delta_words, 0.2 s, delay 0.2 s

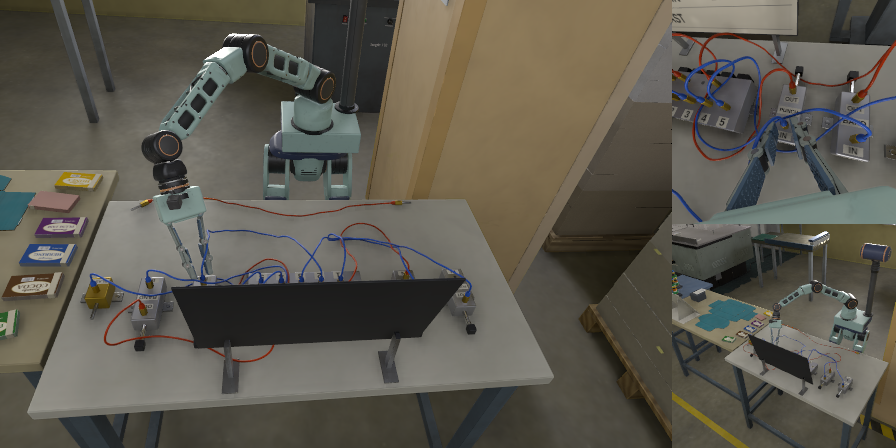R -242 796 681, 30 82 -49, -85 -1 -53, 24. Base. Camera 1809, 6 68 73, 100 -9 0

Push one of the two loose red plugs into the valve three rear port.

R left 20 up 55 away 32 ccw 3 tipleft 4 open 16
